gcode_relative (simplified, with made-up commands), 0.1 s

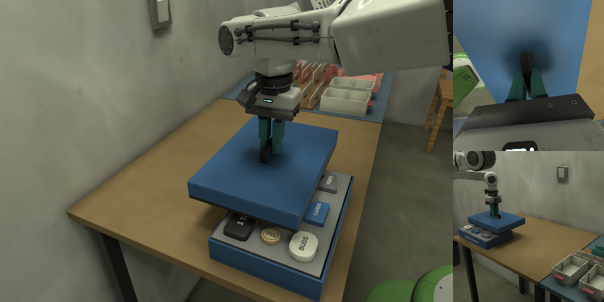R 503 161 155, 1 0 -100, 100 -1 1, 16. Base. Camera 313 694 488, 41 -75 -52, -89 -46 -5

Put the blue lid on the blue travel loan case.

G91 G1 X-15.0 Y12.1 Z-4.4 A0.0 B0.0 C0.0 S8.5
